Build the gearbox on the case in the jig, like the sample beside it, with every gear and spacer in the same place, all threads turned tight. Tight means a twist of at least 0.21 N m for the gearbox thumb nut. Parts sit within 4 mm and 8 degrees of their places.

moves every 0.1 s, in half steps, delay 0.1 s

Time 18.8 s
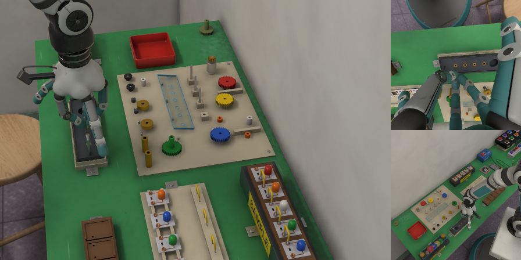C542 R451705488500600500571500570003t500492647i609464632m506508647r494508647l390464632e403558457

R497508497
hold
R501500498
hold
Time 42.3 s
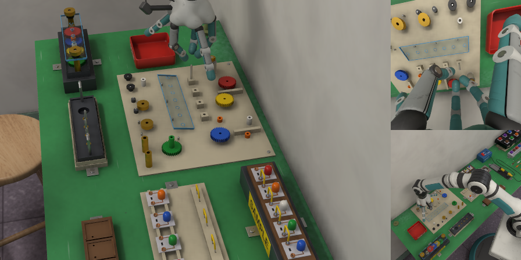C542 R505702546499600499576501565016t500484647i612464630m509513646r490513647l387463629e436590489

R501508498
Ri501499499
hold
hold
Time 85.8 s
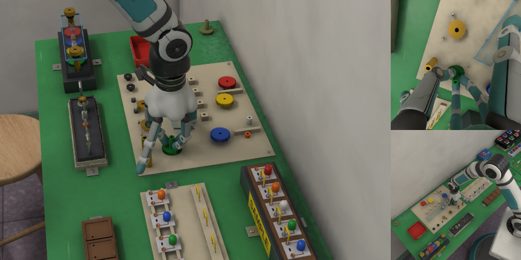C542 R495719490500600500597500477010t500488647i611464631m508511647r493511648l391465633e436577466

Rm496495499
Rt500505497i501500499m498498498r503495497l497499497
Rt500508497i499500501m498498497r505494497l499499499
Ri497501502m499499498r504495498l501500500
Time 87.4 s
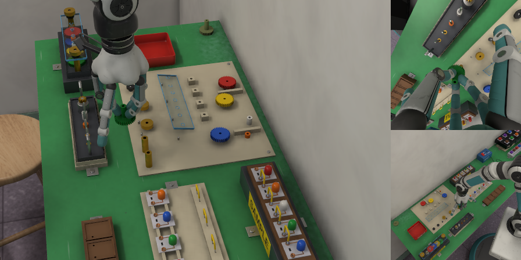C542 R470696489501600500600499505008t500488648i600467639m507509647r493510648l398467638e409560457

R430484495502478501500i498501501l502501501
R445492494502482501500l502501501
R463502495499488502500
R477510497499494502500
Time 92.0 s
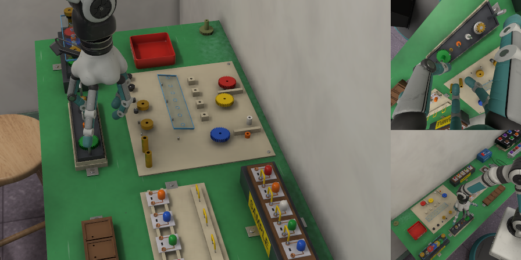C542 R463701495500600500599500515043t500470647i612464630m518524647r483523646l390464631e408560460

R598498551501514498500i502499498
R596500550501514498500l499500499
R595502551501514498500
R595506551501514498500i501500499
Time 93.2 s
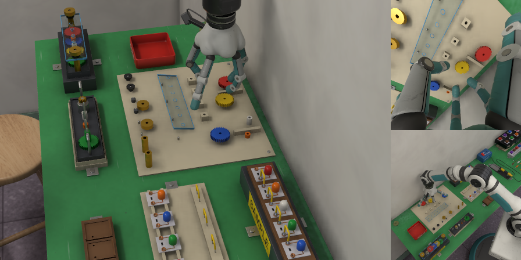C542 R521707527500600500599500486051t500467647i613464629m520527647r481527646l387463629e445594481

R507514503
R503508500
hold
R498500499
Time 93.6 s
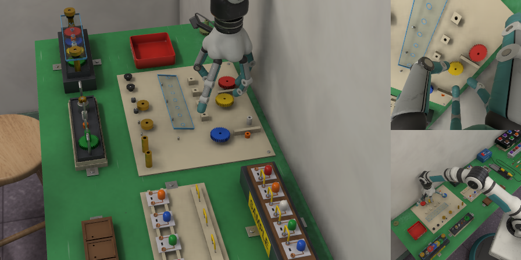C542 R524711529500600500599500484051t500467647i613464629m520527647r481527646l387463629e447598483

hold
hold
hold
R500502497
R500508497
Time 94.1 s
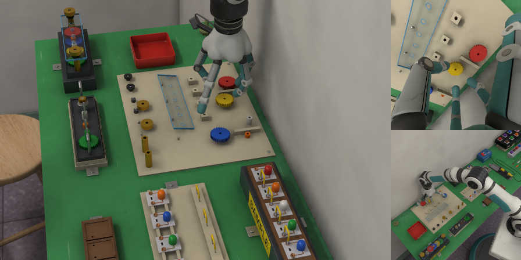C542 R524711529500600500599500484051t500467647i613464629m520527647r481527646l387463629e447598483

R498516499
R498524499
R498528499
R498528496
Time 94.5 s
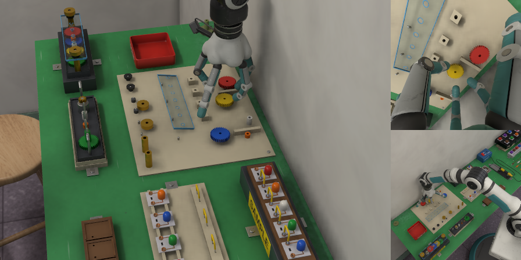C542 R524715529500600500599500484051t500467647i613464629m520527647r481527646l387463629e448600483

R500520497
R498512499
R498504499
hold
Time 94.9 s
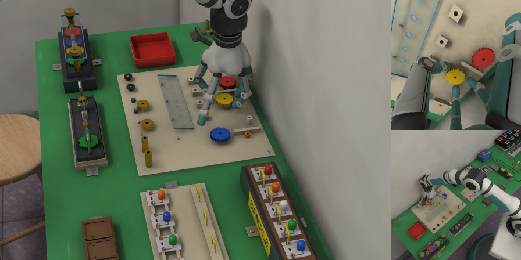C542 R524720529500600500599500484051t500467647i613464629m520527647r481527646l387463629e449603484

hold
Rt500503500m498497500r502497500
Rt500505500m497496500r503496500
Rt500505500m497496500
Rt500505500m497496500r503496500
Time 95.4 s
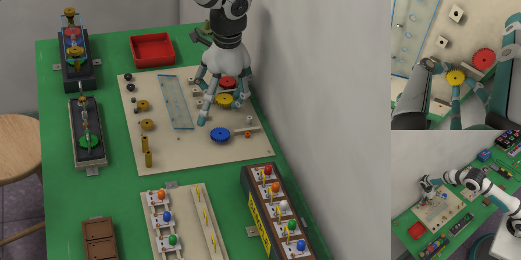C542 R524720529500600500599500484044t500470647i613464629m518524647r483524647l387463629e449603484

Rt500505500m497496500r503496500
Rt500505500m497496500r503496500
Rt500499500m497496500r499500500
Rt500503499i499500501m499498499r502497499l500500501
Rt500506497i496501504m498497497r503495497l504501503
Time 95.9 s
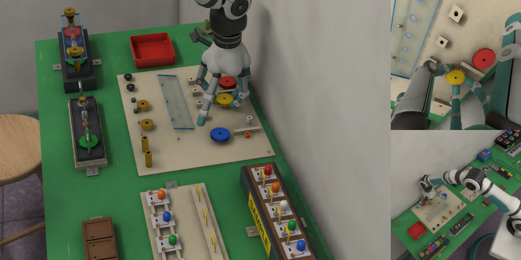C542 R524720529500600500599500484037t500473647i613464629m515520647r484522647l387463629e449603484

Rt500506497i494501505m499499498r503497498l506502505
R500494497t500505498m499498499
R500486497t500504499
R494474495i496501503m498497499r502496499l498499498
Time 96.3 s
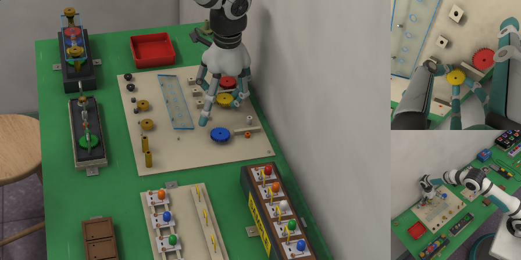C542 R524720529500600500599500484037t500475646i608465634m515521646r485522647l395466636e449603484

R483460492500496500500
R469450485500492500500t500504498i496502503
R448448476500486500500
R428448465500480500500i497501502r502496498l497499497
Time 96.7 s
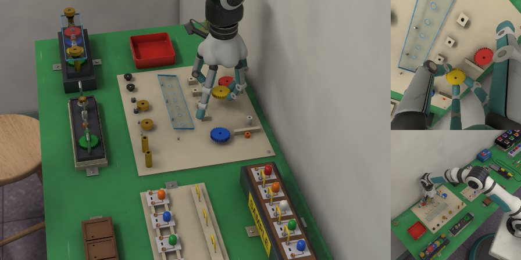C542 R520713527500600500599500487036t500474647i604466636m515521647r484522647l397466638e446596482

R413452458500478500500
R407456453499476502500
R404462453499474502500t500505498i498501501r503496498l497499497
R404466453500474503500i497501502
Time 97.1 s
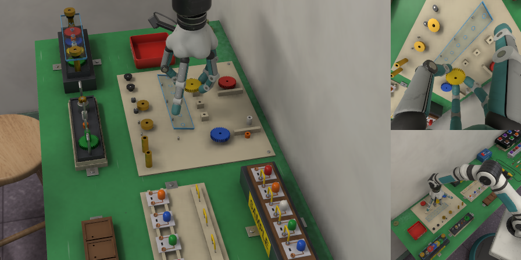C542 R503703519501600500600499504036t500474647i602467638m515521647r484522647l398467639e433578476

R401470453500474503500l497499498
R400472452499474502500
R400476452500474500500
R403480452500474500500
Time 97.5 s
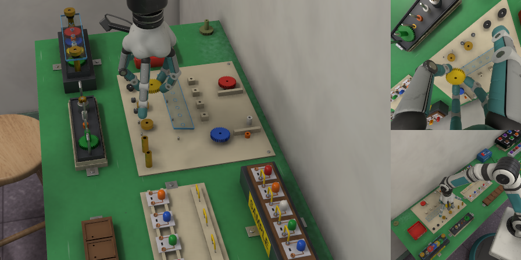C542 R479695508501600500597499526036t500474647i599468640m515521647r485522647l397466638e413563465

R405486452499474502500
R413492458499476502500i499500501
R427500464499480502500
R446508472499486502500
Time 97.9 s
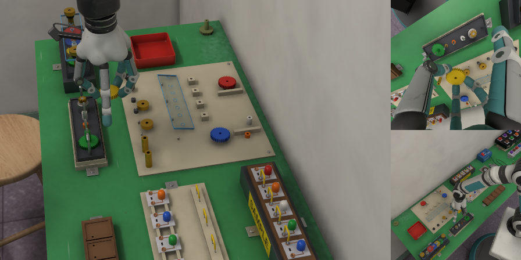C542 R461693499501600500591499542036t500474647i599468640m515521647r485522647l396466637e402558458

R465514482500492503500
R482514491500496503500
R494510495
R497506497
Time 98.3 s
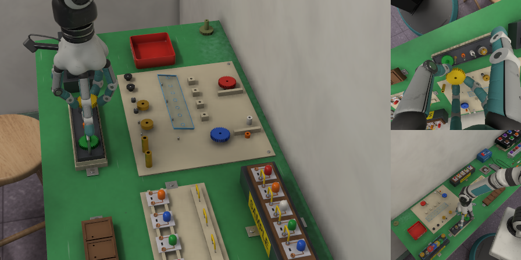C542 R452696495500600500587500548036t500474647i598468641m515521647r485522647l396466637e398557456

R500502497500500500500
hold
hold
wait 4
R498504499
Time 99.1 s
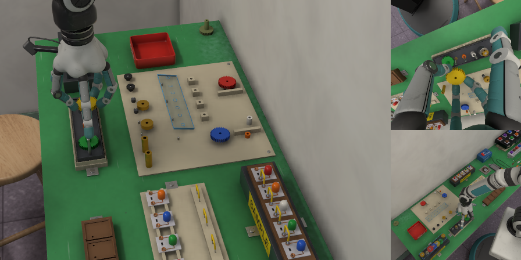C542 R452697495500600500587500549036t500474647i598468641m515521647r485522647l396466637e399557456

R496510499
R492516501
R489522501
R492524501
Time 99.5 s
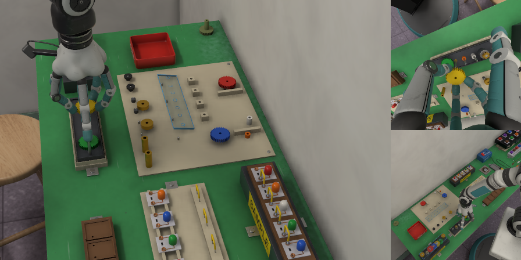C542 R451700495500600500587500548036t500474647i598468641m515521647r485522647l396466637e400557457

R496522499
R500516497
R500512497501500498500
R500512497
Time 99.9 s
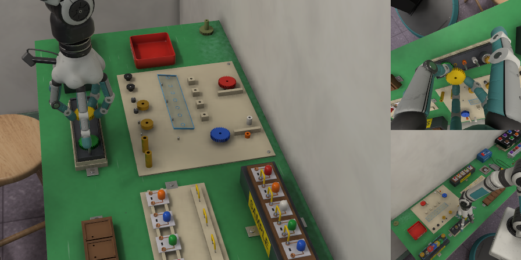C542 R450704496500600500587500549036t500474647i598468641m515521647r485522647l396466637e403558460

R500514497
R500520497
R500528497
R500532497
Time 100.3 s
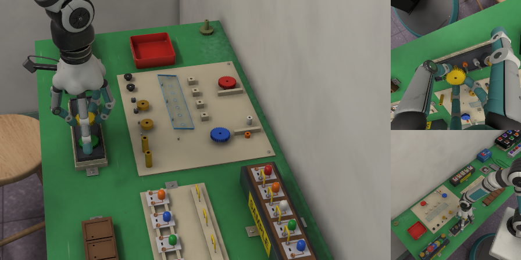C542 R450708495500600500587500549036t500474647i598468641m515521647r485522647l396466637e406560462

R501528498
R501520498
R498512499
R498506499
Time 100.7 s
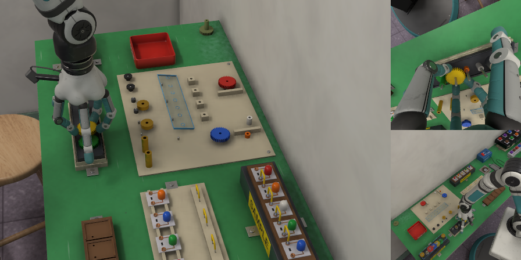C542 R450714495500600500587500549036t500474647i598468641m515521647r485522647l396466637e411562466

hold
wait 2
Rt500503499m499499499r501498499
Rt500501500m500499500r500499500
R500498497500502500500t500499500m500501500r500501500
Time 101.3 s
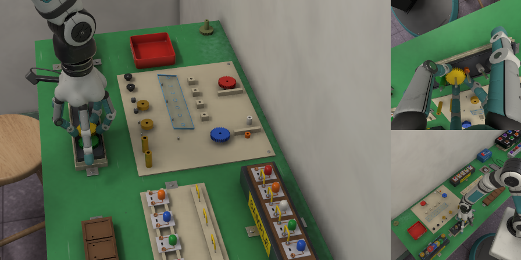C542 R450715495500600500587500549036t500474647i598468641m515521647r485522647l396466637e412563466

Rm501501500r500501500
R500492497t500499500m501501500r499501500
R501484498t500499500m501501500r499501500
R503472497500502500500t500495500i501500499m503504500r497504500
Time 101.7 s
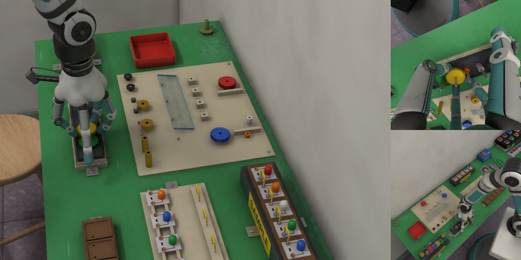C542 R450714495500600500588500548039t500473647i598468641m516522647r484523647l396466637e411562466

R509462495500504500500t500494500i508498495m503505500l496499496
R529458490500510500500i511497492m503504500l495498496
R551458485500516500500i510497492l493498494
R572466478500522500500i504499496l493498494
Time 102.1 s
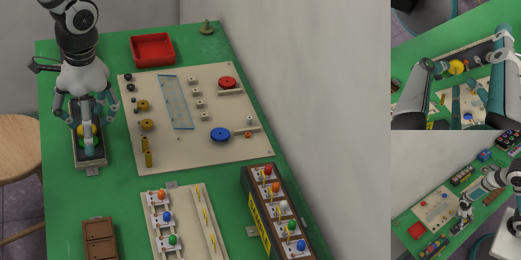C542 R455706494500600500590500543050t500467647i606466635m519526647r481527647l394465635e407560461

R584476476500526500500i504499497l496499496
R584488476500528500500l497499497
R577500478500526500500
R564512482500520500500i504498497
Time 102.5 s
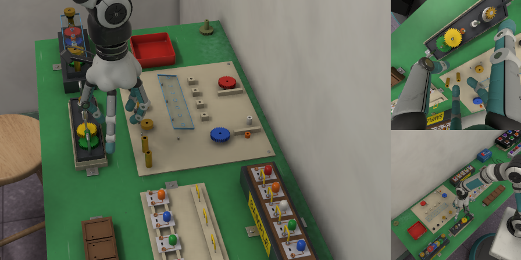C542 R470702490500600500596500527051t500466647i607465634m520527647r481527647l389464631e412561460

R548518485498514499500i504498496
R526520490500508497500
R509520495501504498500i503499497
R503516497
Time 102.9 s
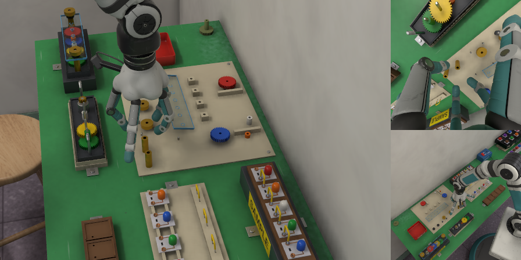C542 R481706487500600500599500515051t500466647i612464630m520527647r481527647l388463629e422566461

R501508498
hold
hold
hold
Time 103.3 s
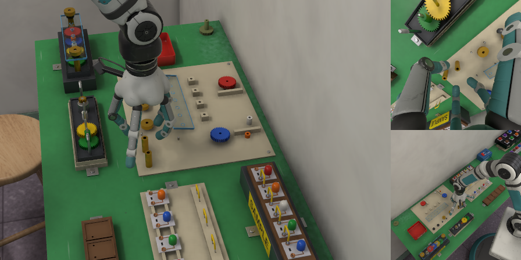C542 R482708487500600500599500515051t500466647i613463629m520527647r481527647l388463629e423566461

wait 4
R498500499500502500500t500505500m498497500r503496500
Rt500508500m496494500r505493500
R498502499t500511500m494492500r506491500
R498506499t500507499m497495499r504494499
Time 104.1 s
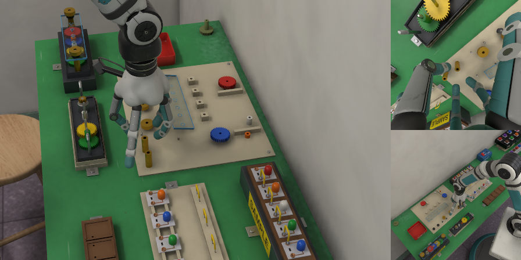C542 R482708487500600500599500514040t500472647i613463629m517523647r484523647l388463629e423566461

R497512503t500506499m496495499r503495499
R498520506t500503499m499498499
R498526506t500504498i496502504m498497499r502497498l504501503
R497532503t500501500i500501500m499499500r501499500l499500500
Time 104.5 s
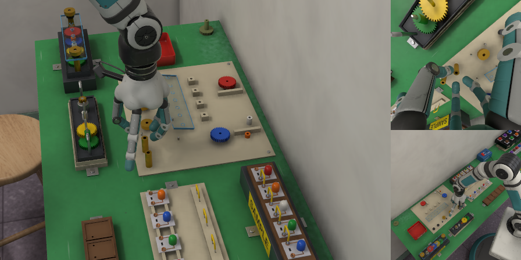C542 R481712488500600500599500514027t500480646i613463629m513518646r488517646l388463630e425568463

R499530502r501499500l499500499
R498524499t500502499i497501502m499499499r502498499l502501502
R500516497t500499501i501499499m499499501r500500501l499500499
R500508497t500499501r499501501
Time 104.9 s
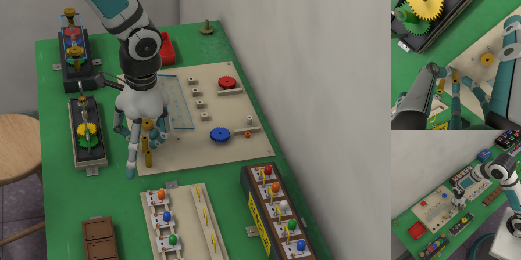C542 R481718489500600500599500514023t500481645i611465631m512517646r489515646l389464631e429571465

R498502499l498499498
R498500499
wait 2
Rt500502500m499498500r501498500
Rt500506500m497495500r503496500
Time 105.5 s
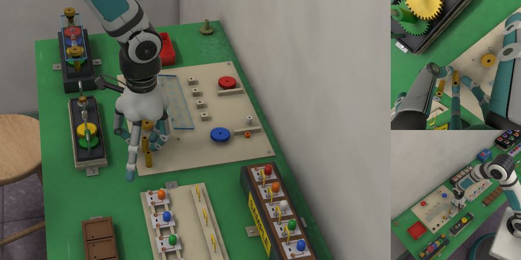C542 R481719489500600500599500514025t500480647i613463629m512516647r488516647l388463629e430572465

Rm497495500r503495500
Rt500506500m496495500r504495500
Rt500506500m496495500r504495500
Rt500506499m496495499r504495499
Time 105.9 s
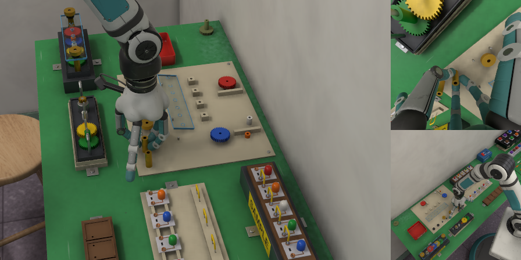C542 R481719489500600500599500514012t500486647i613463629m508511647r491512647l388463629e430572465

Rt500502498m498498498r502497498
Rt500505497i497501503m497497497r503495497l503501503
Rt500505497i495502505l504501504
R498492499i494502505r502496497l505502505
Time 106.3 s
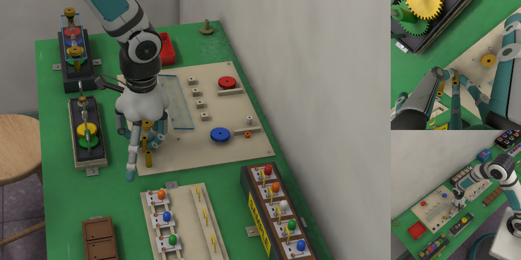C542 R481719489500600500599500514010t500487647i612464630m508510647r492511648l389464630e430572465

R498484499i495502504l506502505
R497470497i496501503m498498498l503501503
R494460495i495501503
R483448492i496501503l502501501
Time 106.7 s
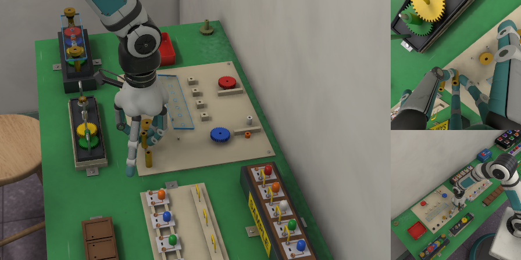C542 R481715489500600500599500514010t500487647i606466635m508510647r492511647l394465635e427570464

R467440486l501500500
R450436480l501500501
R436436477l503501502
R433442474500502500500
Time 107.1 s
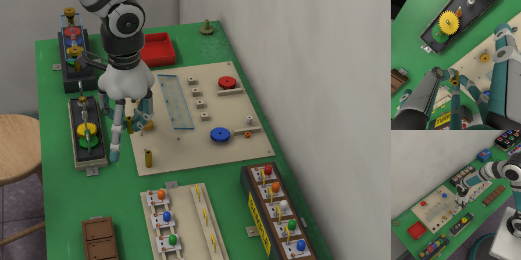C542 R473702486500600500599500514010t500487647i602467638m508510647r492511647l395466636e415562459

R435452476m498498499l501500500
R444464477499502502500r502496498l501500500
R454474481
R467486486
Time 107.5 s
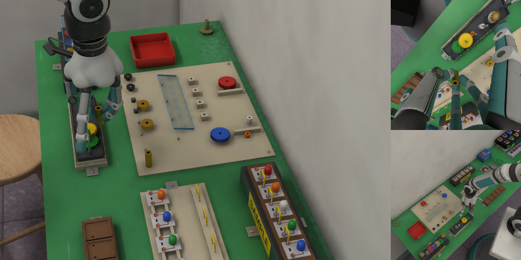C542 R460693481501600500599499513010t500487647i602467638m508510647r492511647l398467638e398556451

R478496492
R488504496
R497506497
hold
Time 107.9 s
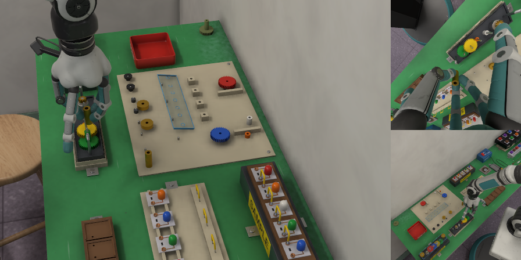C542 R455692480500600500599500513010t500487647i602467638m508510647r492511647l399467638e393555449

hold
hold
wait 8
R498504499
R497510500
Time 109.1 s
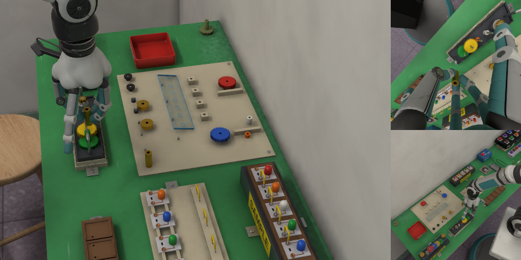C542 R455693480500600500599500513010t500487647i602467638m508510647r492511647l399467638e394555449

R492516504
R489520507
R492522504
R497522500
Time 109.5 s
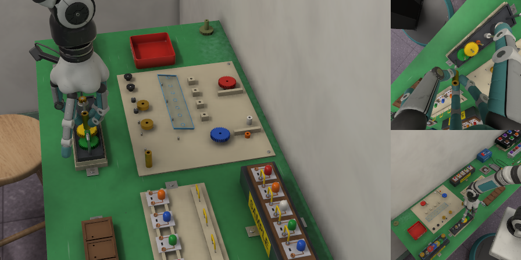C542 R454697481500600500599500513010t500487647i602467638m508510647r492511647l399467638e396556451

R498518499
R501512498
R501510498
R500512497
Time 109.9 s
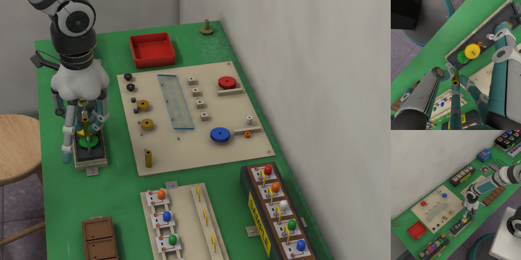C542 R454701481500600500599500513010t500487647i602467638m508510647r492511647l399467638e400557453

R498518499
R500526500
R501534498
R501538498
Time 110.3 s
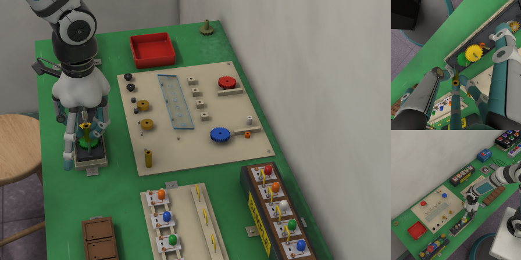C542 R454705481500600500599500513010t500487647i602467638m507510647r492511647l399467638e403558455

R501536498
R498530499
R498520499
R498512499
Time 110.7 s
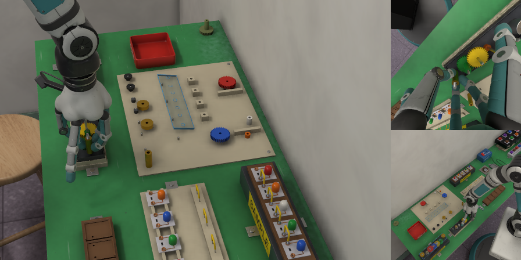C542 R454713481500600500599500513010t500487647i602467638m507510647r492511647l399467638e411560458

R501504498
R501500498
hold
hold
Rt500503499m500499500r501498499
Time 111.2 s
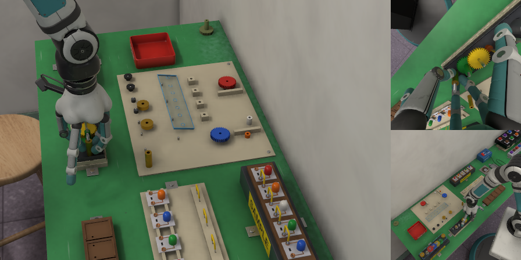C542 R454714481500600500599500513010t500487647i602467638m507510647r492511647l399467638e412561459

R498500499501502498500t500501500m500500501r501500500
Rt500499500m500501500r500501500
R500498497500502500500r499501500
R500492497t500499499m501501499
R498482499t500499500m501501500r499501500
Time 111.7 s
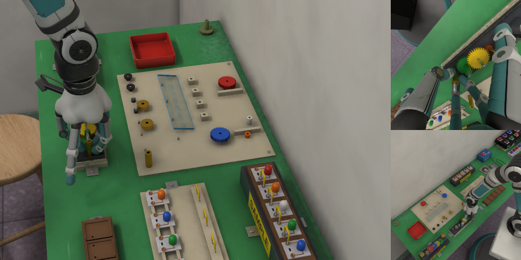C542 R454714481500600500599500512013t500486648i602467638m508511647r491512648l399467638e412561459

R498464499t500495500i501500500m503504500r497504500l499500500
R500452497t500494500i505498496m504505500r497505500l494498496
R508448496500502500500t500495499i507498494r498503499l492498494
R519452495t500498499i507498494l492498494
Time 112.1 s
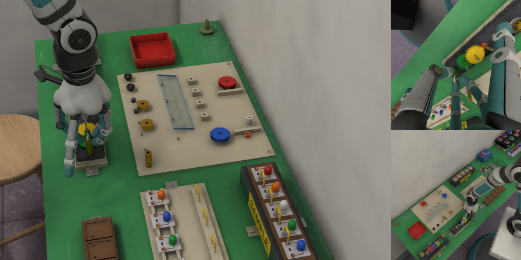C542 R454707481500600500599500511020t500482647i605466636m510514647r489515647l397466637e406558456

R545468492500506500500i509497492l494498495
R568486489500510500500i507498494l496499497
R587502485500512500500l498499498
R591512483500512500500
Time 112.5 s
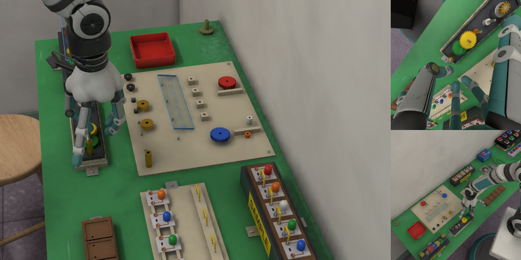C542 R463700480501600500600499507025t500480646i612464630m512516647r488516646l389464630e405558454

R582518484500510500500
R564522488500508500500
R542522493
R523522493500504497500
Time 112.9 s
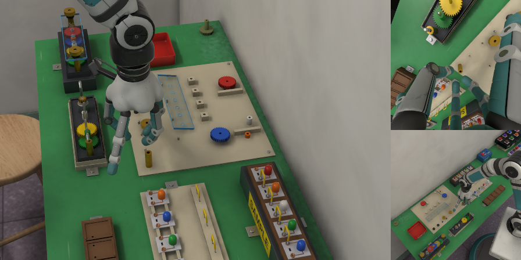C542 R481704477499600500600501499025t500480646i613464629m512516647r488516646l388463629e419563456

R508516496
R501508498500500500500
R500502500
hold
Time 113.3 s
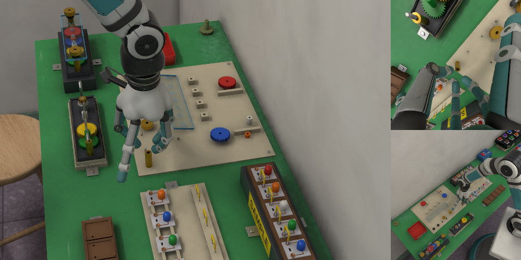C542 R484708476500600500600500498025t500480646i613464629m512516647r488516646l387463629e423566457

hold
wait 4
R498502499
R498506499
R499514502
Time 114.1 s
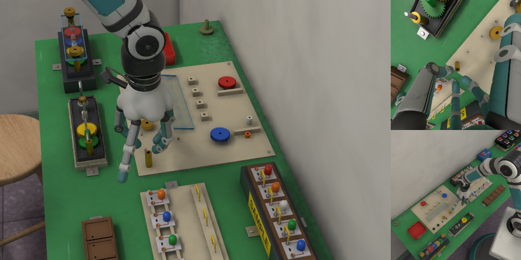C542 R484708476500600500600500498025t500480646i613464629m512516647r488516646l387463629e424566457

R498520506
R498526506
R499530504
R499530502
